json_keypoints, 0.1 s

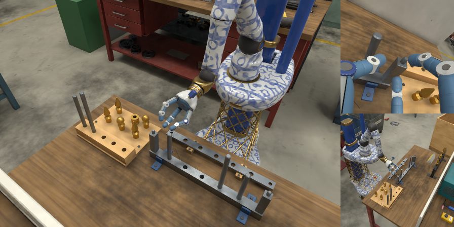R 580 -112 153, 93 -18 -32, -19 -98 -1, 39, tips 0 -28 147, 24 14 146, -24 13 146. Base. Camera 1081 214 777, -61 -38 -69, -53 85 0
{"arm": {"points": [468.2, -90.3, 192.1, 585.4, -82.9, 153.5, 574.0, -140.9, 152.9], "thumb": [0.0, -27.9, 146.6], "index": [23.8, 13.8, 146.5], "middle": [-23.8, 13.3, 146.2]}, "base": [0.0, 0.0, 0.000]}

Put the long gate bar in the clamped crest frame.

{"arm": {"points": [465.0, -131.3, 202.2, 582.4, -129.2, 163.5, 568.3, -186.7, 163.0], "thumb": [0.0, -27.3, 145.9], "index": [23.4, 14.1, 146.4], "middle": [-24.0, 13.3, 146.2]}, "base": [0.0, -0.1, 0.000]}
